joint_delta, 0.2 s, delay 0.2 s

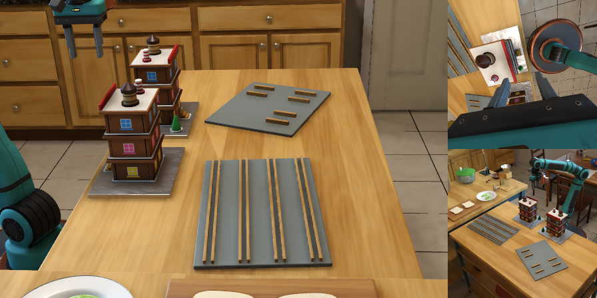R joints 8 -24 97 0 107 -112, 367 -44 1180, 0 0 -100, -97 -23 0, 53. Base. Camera 1120 -1228 1597, -30 84 -45, 95 31 -5

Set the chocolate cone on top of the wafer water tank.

done
